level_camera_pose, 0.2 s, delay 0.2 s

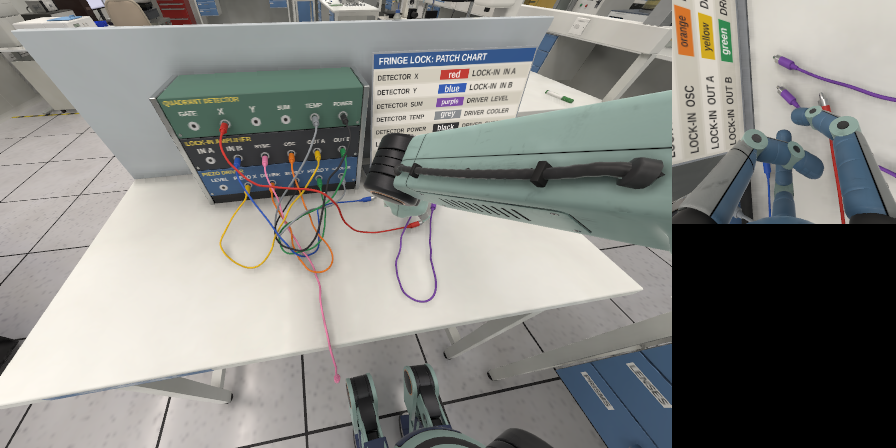R 176 360 384, 38 74 56, -39 67 -63, 26, tips 0 28 102, 15 9 146, -15 9 146. Base. Head -9 49. Camera 1276, 0 75 66, 100 0 0
R544590346538574556461567437026t500500500i500500500m500500500 B500500500 E500500

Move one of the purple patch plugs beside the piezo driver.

R543591346538572558460569440026t500500501m500499500 E499500
